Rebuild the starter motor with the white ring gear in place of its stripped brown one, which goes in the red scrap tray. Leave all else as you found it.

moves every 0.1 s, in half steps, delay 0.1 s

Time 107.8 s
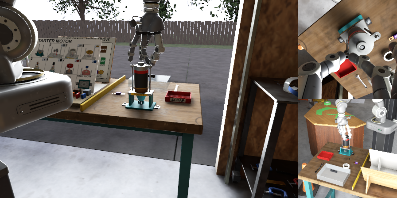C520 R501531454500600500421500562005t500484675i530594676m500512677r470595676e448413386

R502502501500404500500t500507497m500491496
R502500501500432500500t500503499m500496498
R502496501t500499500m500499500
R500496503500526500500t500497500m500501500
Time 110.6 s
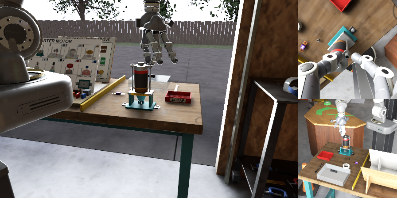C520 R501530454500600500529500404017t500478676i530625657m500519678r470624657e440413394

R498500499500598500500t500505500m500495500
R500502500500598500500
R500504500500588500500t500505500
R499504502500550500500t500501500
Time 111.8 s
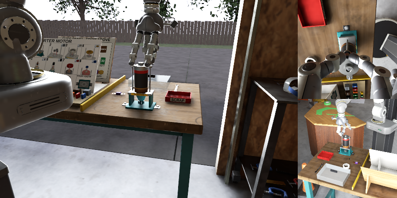C520 R501531454500600500483500401005t500485675i530612667m500513677r470611668e439413394

R503498500500402500500i500492505r500492505
R503500500500402500500i500492505r500492505
R502500501500402500500i500493504r500493504
R503498500500402500500
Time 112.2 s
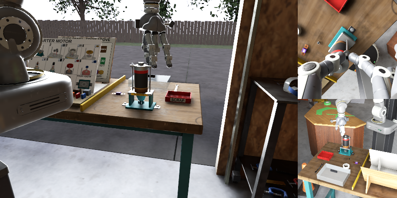C520 R501531454500600500563500423005t500484675i530601674m500513677r470601674e441413392

R503500500500402500500
R502500501500402500500
R502500501500402500500
R503500500500402500500
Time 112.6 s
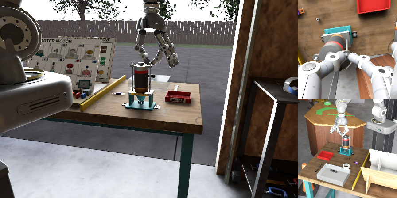C520 R501531454500600500598500478005t500484675i530599675m500512677r470599675e442413391

R503500500500402500500
R502500501500402500500i500498500r500498500
R502500501500402500500
R503500500500402500500i500498501r500498501
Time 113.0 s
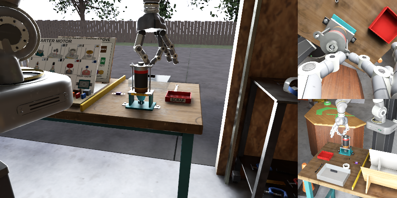C520 R501531454500600500580500559005t500484675i530597675m500512677r470596675e443413390

R502500501500402500500i500498501r500498501
R502500501500402500500
R502500501500402500500
R502500501500402500500e513502490
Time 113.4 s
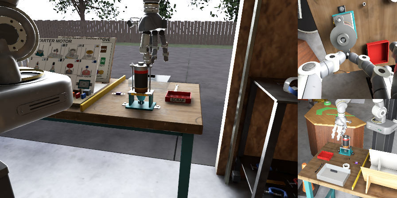C520 R501531454500600500517500598005t500484675i530595676m500512677r470595676e445413389

R502500501500402500500
R502500501500402500500
R502500501500402500500
R502500501500402500500
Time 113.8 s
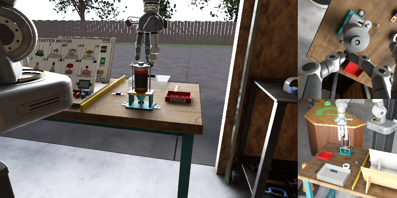C520 R501531454500600500453500588005t500484675i530595676m500512677r470595676e447413387

R502500501500404500500
R502500501500404500500
R502500501500402500500
R502498501500424500500t500504499m500494498
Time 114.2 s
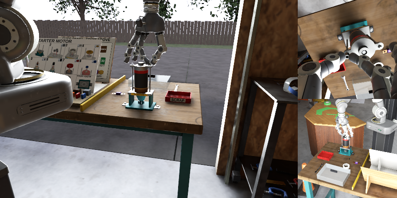C520 R501531454500600500403500523005t500485675i530595676m500513677r470595676e449413385

R502496501500466500500t500499500m500499500
R502496501500514500500t500498500m500501500
R500498500500564500500t500497500m500502499
R500500500500592500500t500496500m500502499
